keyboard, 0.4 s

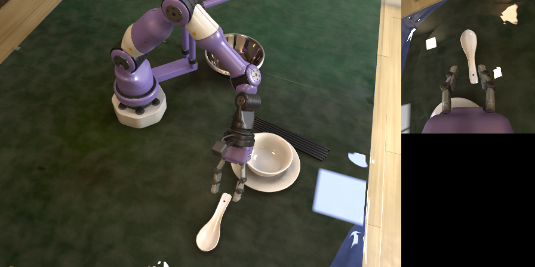R 65 732 372, -20 74 -64, -87 17 47, 42. Camera 797, 1 81 59, 100 -1 0

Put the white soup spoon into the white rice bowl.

> a1 f7 s1 q4 j4
